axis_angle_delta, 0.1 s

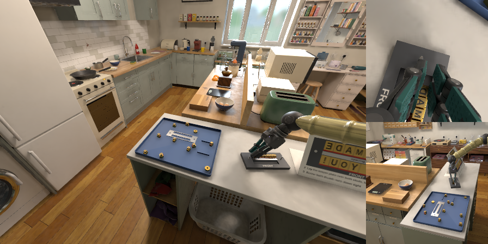R 649 -389 934, 0 46 -89, 100 -2 -1, 13. Base. Camera 138 -1 1506, 81 0 -59, -1 -100 0

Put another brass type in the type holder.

position: 0.0 -0.1 -0.3; rotation: -0.99 -0.07 0.08 0.3; gripper: 0.9
base: 0.0 0.0 0.0
